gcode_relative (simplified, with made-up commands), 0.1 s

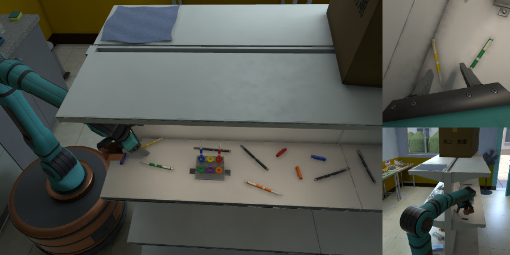R 544 -242 40, 41 18 -90, 38 -92 -1, 64. Base. Camera 675 -965 923, 6 67 -74, 99 -13 -4

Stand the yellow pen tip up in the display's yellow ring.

G91 G1 X3.7 Y4.4 Z1.9
